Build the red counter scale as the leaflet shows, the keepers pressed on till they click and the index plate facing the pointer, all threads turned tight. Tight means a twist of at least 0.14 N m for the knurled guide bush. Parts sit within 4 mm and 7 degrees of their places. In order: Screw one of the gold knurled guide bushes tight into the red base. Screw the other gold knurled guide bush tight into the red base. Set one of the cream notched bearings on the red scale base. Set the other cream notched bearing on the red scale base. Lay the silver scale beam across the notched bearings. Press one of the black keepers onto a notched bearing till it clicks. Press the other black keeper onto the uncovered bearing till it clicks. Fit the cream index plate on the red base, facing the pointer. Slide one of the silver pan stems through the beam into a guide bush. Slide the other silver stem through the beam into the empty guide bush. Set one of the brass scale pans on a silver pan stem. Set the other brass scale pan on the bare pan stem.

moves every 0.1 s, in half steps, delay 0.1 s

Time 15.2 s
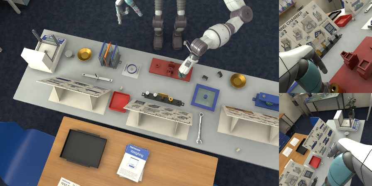C569 R467862502533561428410543496083t521486652i522625654m508555593e379864575 L551965455501600496559503581015t519467652i524418655m509444578e653936550

L472502522
L485502528t506502501
L499504529t503503501
L510502527500500500500t501504501
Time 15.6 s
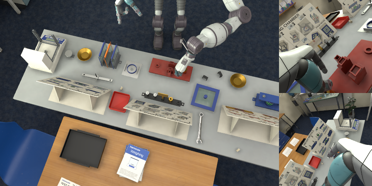C569 R467862503533561428410544496083t521486652i522625654m508555593e379864575 L546965460501600495559503581012t527463652i524418655m509444578e651937549

L520500520t499504501
L527500510t497505500
L531500498t496504500
L530500485t492505500
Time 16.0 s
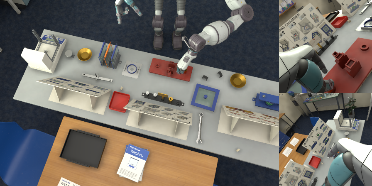C569 R467862503533561428410544496083t521486652i522625654m508555593e379864576 L550965464501600495559503581014t531465652i524418655m509444578e656937553

L527500473
L516500464t489498500
L500502463t489491499
L483500468t493487498
